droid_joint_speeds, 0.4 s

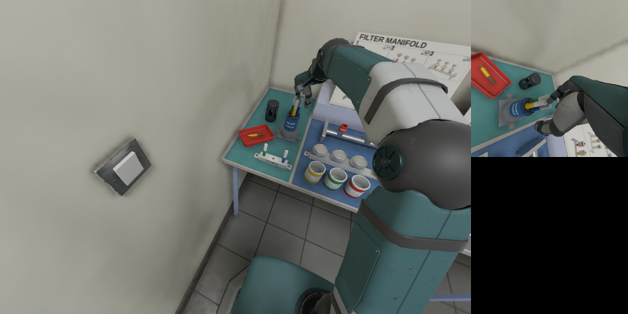R joints -21 22 78 41 -24, 656 231 222, 16 -20 -97, 77 64 0, 28, tips 15 17 124, 15 76 126, 6 44 74. Torso joints 472. Base. Camera 9 206 616, 57 27 -78, 43 -90 0

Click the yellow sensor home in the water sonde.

[0.00, 0.00, 0.05, -0.05, 0.00, 0.70, 0.000, 0.000, 0.000, 0.000, 0.000, 0.000, 0.000, 0.000, 0.000, 0.000, 0.000, 0.000, 0.000]
